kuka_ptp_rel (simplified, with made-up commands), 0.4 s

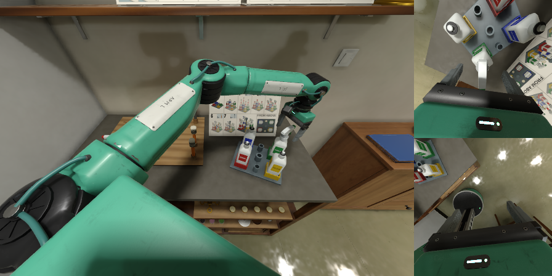R joints -8 130 25 112 131 -87 33, 452 -368 1293, 0 0 -100, 0 -100 0, 110. L joints 99 1 -104 58 -75 83 14, 697 -56 1060, 0 1 -100, 65 76 1, 93. Torso joints 694. Base. Head 29 46. Camera 126 37 1486, 61 34 -72, 49 -87 0

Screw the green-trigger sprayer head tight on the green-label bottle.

L: PTP_REL {A1 1.22, A2 -0.47, A3 -2.48, A4 -0.23, A5 2.62, A6 -1.28, A7 49.37}
